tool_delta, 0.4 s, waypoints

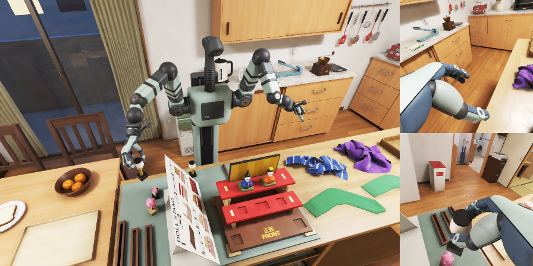R -271 603 575, 44 81 -39, -66 0 -75, 32, tips 12 17 104, 20 61 106, 5 61 105, -9 36 47. L 581 680 999, 59 77 -24, -38 0 -93, 66, tips 13 0 105, 20 -78 105, 5 -79 105, -9 -34 55. Base. Camera 942, -2 62 79, 100 3 0

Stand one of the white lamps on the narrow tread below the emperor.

R612450524514501481485t501514497i499492499m500493498r500500500 L500500500500500500501t500500500i500500500m500500500r500500500 B500500500
